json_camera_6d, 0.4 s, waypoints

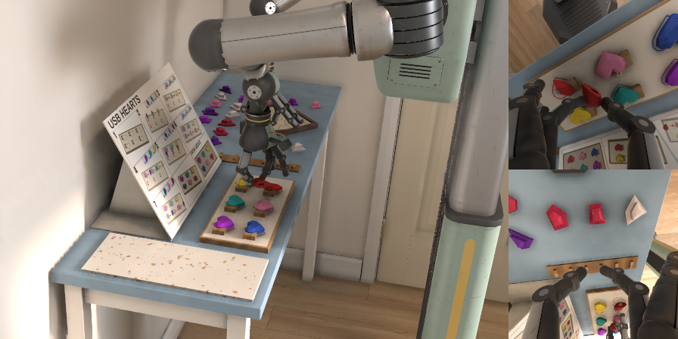R 20 -124 2014, -2 95 30, 97 8 -21, 19, tips 0 -19 144, 23 103 129, 0 18 146, -23 99 132. L 5 21 1768, -2 88 47, -71 31 -63, 21, tips 0 20 145, 23 -78 145, 0 -18 147, -23 -78 145. Base. Camera 1669, 5 -90 -44
{"right": {"position": [0.020, -0.124, 2.014], "rotation": [0.224, -0.286, 0.932, 0.974, 0.082, -0.209], "gripper": 0.019, "thumb": [0.000, -0.019, 0.144], "index": [0.023, 0.103, 0.129], "middle": [0.000, 0.018, 0.146], "ring": [-0.023, 0.099, 0.132]}, "left": {"position": [0.005, 0.021, 1.768], "rotation": [0.703, 0.345, -0.622, -0.711, 0.314, -0.629], "gripper": 0.021, "thumb": [0.000, 0.020, 0.145], "index": [0.023, -0.078, 0.145], "middle": [0.000, -0.018, 0.147], "ring": [-0.023, -0.078, 0.145]}, "base": [0.000, 0.000, 0.000]}

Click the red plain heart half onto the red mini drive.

{"right": {"position": [0.020, -0.124, 2.014], "rotation": [0.224, -0.287, 0.931, 0.974, 0.082, -0.209], "gripper": 0.018, "thumb": [0.000, -0.019, 0.145], "index": [0.023, 0.103, 0.129], "middle": [0.000, 0.017, 0.147], "ring": [-0.023, 0.104, 0.128]}, "left": {"position": [0.044, 0.000, 1.847], "rotation": [0.339, 0.429, -0.837, -0.941, 0.148, -0.306], "gripper": 0.007, "thumb": [0.000, 0.009, 0.141], "index": [0.023, -0.078, 0.145], "middle": [0.000, -0.002, 0.141], "ring": [-0.023, -0.078, 0.145]}, "base": [0.000, 0.000, 0.001]}
